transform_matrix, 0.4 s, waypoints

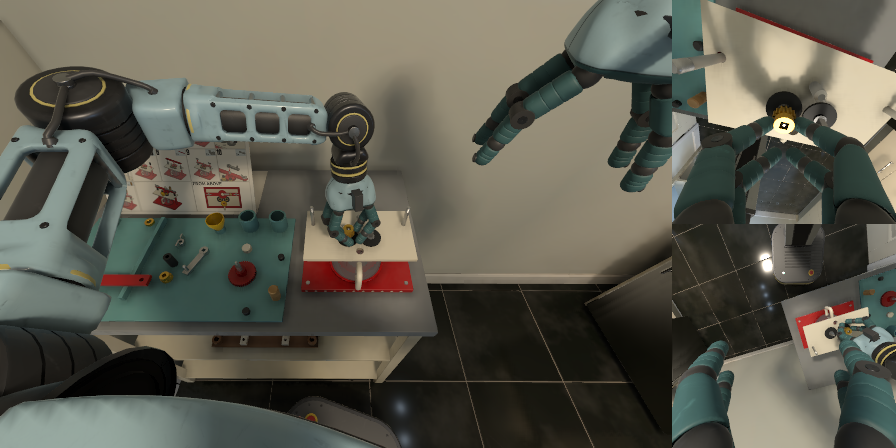R 403 -119 420, 0 0 -100, 0 100 0, 112, tips 19 -66 131, 19 66 131, -19 66 131, -19 -66 131. L 433 89 162, -16 -12 -98, 56 -83 1, 18, tips 18 17 130, 19 -17 131, -19 -10 129, -19 10 129. Base. Camera 126 23 584, 60 19 -78, 30 -95 0
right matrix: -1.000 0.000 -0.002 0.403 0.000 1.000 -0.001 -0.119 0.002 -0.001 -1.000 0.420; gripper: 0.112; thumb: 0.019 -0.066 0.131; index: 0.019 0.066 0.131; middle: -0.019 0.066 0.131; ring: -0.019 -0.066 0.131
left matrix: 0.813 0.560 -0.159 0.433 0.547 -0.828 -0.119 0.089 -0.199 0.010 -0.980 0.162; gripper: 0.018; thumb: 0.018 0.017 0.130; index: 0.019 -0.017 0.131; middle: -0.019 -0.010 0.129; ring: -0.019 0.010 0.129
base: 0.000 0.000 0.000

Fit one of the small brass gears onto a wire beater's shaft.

right matrix: -1.000 0.000 -0.001 0.403 0.000 1.000 -0.001 -0.119 0.001 -0.001 -1.000 0.420
left matrix: 0.813 0.560 -0.157 0.433 0.547 -0.828 -0.120 0.089 -0.198 0.011 -0.980 0.154; gripper: 0.003; thumb: 0.018 0.013 0.129; index: 0.019 -0.010 0.128
